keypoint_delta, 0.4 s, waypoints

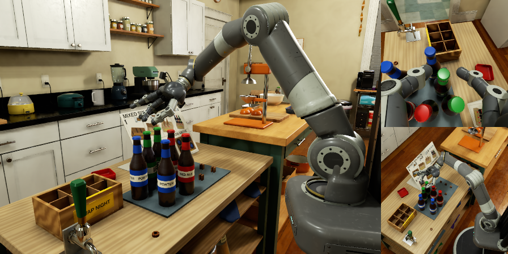R -147 191 955, -61 61 -49, -63 -1 77, 43, tips 0 -34 175, 30 124 157, 0 32 178, -30 124 157. Base. Camera 475, 0 23 97, 100 1 0

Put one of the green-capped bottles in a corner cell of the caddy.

R509517499484494508496495506t500500500i500500501m500500500r500500501 B500500500
